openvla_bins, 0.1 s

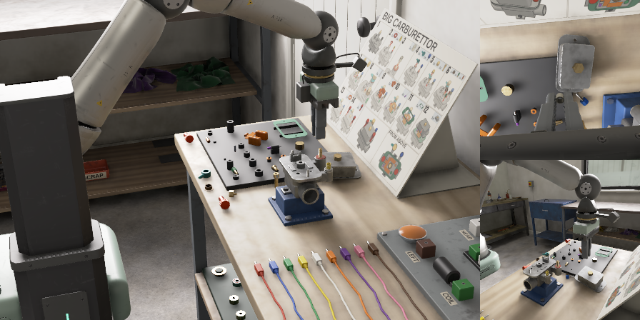R 168 -61 1707, 4 90 44, 26 42 -87, 10. Camera 1649, -3 -90 -44

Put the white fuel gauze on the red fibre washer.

127 128 110 128 128 128 19
